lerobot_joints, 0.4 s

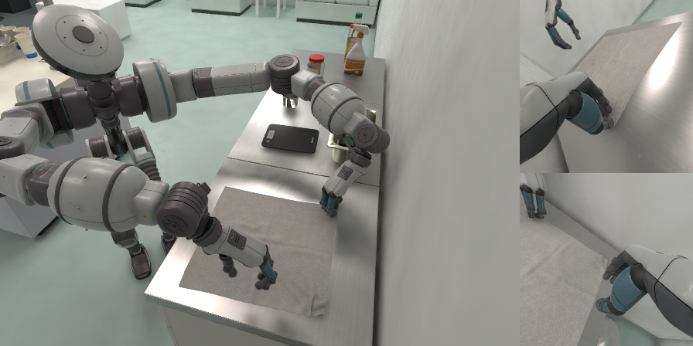R joints 144 9 -106 63 109 -50 4, 922 169 111, -1 1 -100, 67 74 0, 49, tips 22 23 154, 30 92 155, 6 92 155. L joints -35 115 65 67 137 -76 -78, 781 546 21, 0 0 -100, -30 95 0, 9, tips 21 -42 154, 30 -72 154, 6 -71 155. Torso joints 274. Camera 1319 -7 805, -67 36 -66, 47 88 0
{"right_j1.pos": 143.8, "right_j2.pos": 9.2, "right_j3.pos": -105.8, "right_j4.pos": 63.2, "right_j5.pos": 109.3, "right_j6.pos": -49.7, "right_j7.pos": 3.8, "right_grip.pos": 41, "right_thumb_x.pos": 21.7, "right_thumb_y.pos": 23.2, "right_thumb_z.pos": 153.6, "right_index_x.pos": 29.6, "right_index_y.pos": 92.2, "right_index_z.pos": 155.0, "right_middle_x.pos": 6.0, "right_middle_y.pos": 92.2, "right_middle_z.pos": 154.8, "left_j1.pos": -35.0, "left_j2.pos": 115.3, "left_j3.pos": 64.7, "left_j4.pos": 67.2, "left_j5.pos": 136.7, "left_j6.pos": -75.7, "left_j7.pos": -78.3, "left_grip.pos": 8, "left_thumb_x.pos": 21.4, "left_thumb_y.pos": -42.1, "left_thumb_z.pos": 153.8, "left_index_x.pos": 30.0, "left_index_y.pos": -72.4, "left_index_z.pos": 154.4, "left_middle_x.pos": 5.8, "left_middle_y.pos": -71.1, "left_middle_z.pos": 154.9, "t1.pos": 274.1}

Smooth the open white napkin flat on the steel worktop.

{"right_j1.pos": 143.7, "right_j2.pos": 9.1, "right_j3.pos": -105.7, "right_j4.pos": 63.0, "right_j5.pos": 109.3, "right_j6.pos": -49.7, "right_j7.pos": 3.7, "right_grip.pos": 41, "right_thumb_x.pos": 21.6, "right_thumb_y.pos": 22.9, "right_thumb_z.pos": 152.9, "right_index_x.pos": 29.6, "right_index_y.pos": 92.3, "right_index_z.pos": 154.9, "right_middle_x.pos": 6.0, "right_middle_y.pos": 92.3, "right_middle_z.pos": 154.8, "left_j1.pos": -35.4, "left_j2.pos": 115.5, "left_j3.pos": 64.7, "left_j4.pos": 67.5, "left_j5.pos": 137.0, "left_j6.pos": -75.1, "left_j7.pos": -78.4, "left_grip.pos": 0, "left_thumb_x.pos": 21.3, "left_thumb_y.pos": -49.9, "left_thumb_z.pos": 153.2, "left_index_x.pos": 30.1, "left_index_y.pos": -65.3, "left_index_z.pos": 154.5, "left_middle_x.pos": 5.8, "left_middle_y.pos": -64.2, "left_middle_z.pos": 154.3, "t1.pos": 273.9}
